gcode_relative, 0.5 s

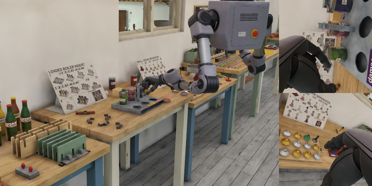R 496 -329 317, 6 0 -100, 100 0 6, 96, tips 15 -12 123, 26 105 124, 5 106 125, -16 106 122, -40 102 103. L 326 406 142, 14 72 -69, -98 1 -18, 19, tips 15 -23 124, 22 -69 125, 5 -43 74, -11 -40 66, -27 -37 59. Base. Camera -1447 1308 709, 86 -42 -28, -44 -90 2

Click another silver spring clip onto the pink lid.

T2 G91 G1 X-92.1 Y65.0 Z-39.0 A-1.5 B1.0 C7.7 S19.1
